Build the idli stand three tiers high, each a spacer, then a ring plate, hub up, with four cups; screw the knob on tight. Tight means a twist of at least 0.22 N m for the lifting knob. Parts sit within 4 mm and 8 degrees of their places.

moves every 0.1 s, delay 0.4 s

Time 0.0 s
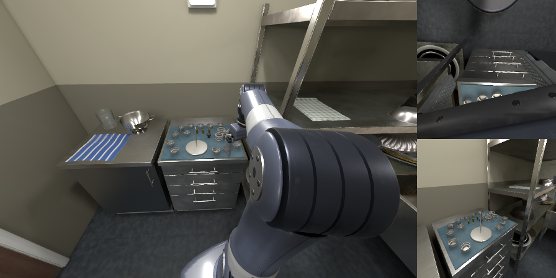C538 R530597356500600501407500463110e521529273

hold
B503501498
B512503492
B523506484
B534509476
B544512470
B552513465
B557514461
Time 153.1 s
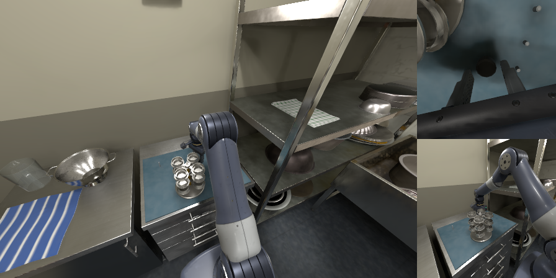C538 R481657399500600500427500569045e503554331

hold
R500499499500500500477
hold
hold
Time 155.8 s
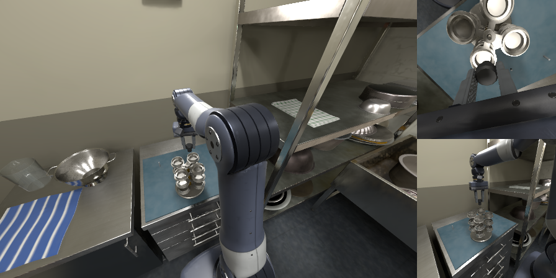C538 R473605367501600500402501481032e510532292

hold
hold
hold
hold
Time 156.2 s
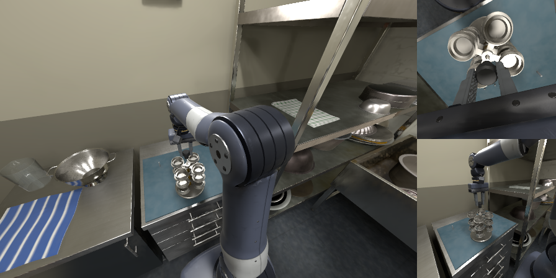C538 R472607362500600500403500476032e511532289

hold
R501500500
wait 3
R500507500
R499514501
R499515500
R501512499
R501510499
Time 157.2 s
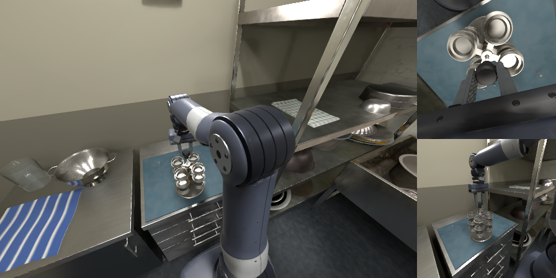C538 R472607362500600500403500476032e511532289

R501508500
hold
R501501500
hold
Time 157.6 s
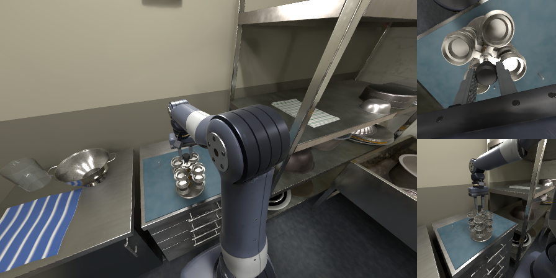C538 R472614362500600500403500476032e510532291

hold
R501503500
R501506500500503500500
R500504499500521500500
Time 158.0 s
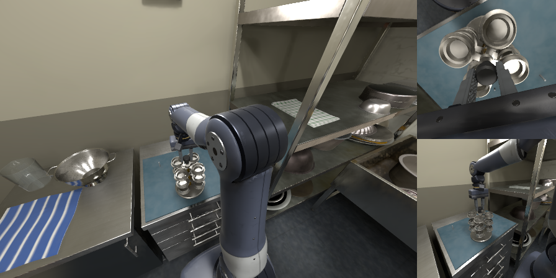C538 R472616362500600500403500476032e510532291

R501501500501540500500
R501501500500550500500
R501501500500552499500
R501501500501551499500
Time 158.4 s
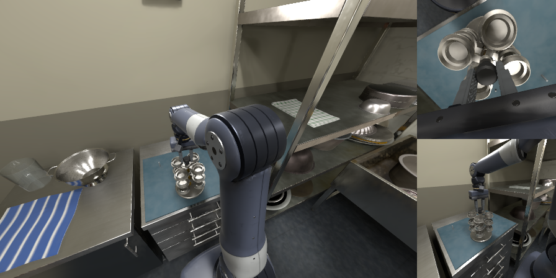C537 R472617362500600500401500489032e510532292

R501501500500550499500
R501501500500551499500
R501501500500551499500
R501501500500550499500
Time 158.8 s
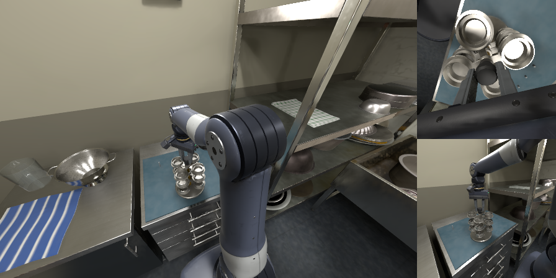C537 R471617362500600500420500560032e510532292

R501501500500550499500
R501501500500551499500
R501501500500551499500
R501501500499551499500
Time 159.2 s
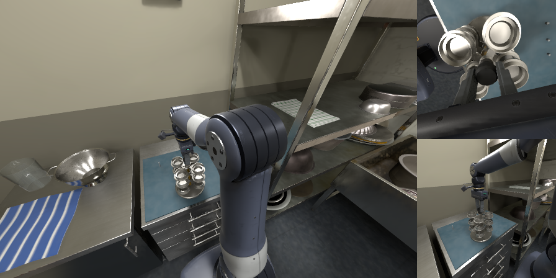C537 R471617362499600500483500599032e510532292

R501501500499548499500
R501501500499530499500
hold
hold
